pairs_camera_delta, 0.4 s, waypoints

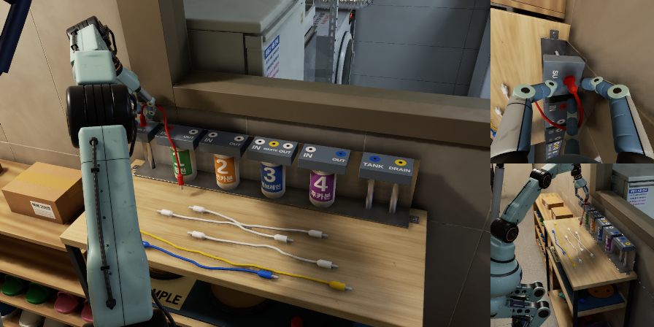R -281 -130 1157, 28 61 74, 59 -72 37, 34, tips 0 -25 147, 22 12 147, -22 12 147. Base. Camera 718, -5 -82 -57

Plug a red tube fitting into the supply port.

position x=-20 y=+16 z=-54 rotation rx=+0.5 ry=-1.5 rz=-1.3 grip=+1 thumb thumb_x=+0 thumb_y=+1 thumb_z=+0 index index_x=-1 index_y=+0 index_z=+0 middle middle_x=-1 middle_y=+2 middle_z=+0 | base forward=+0 left=+0 turn_left=+0.0
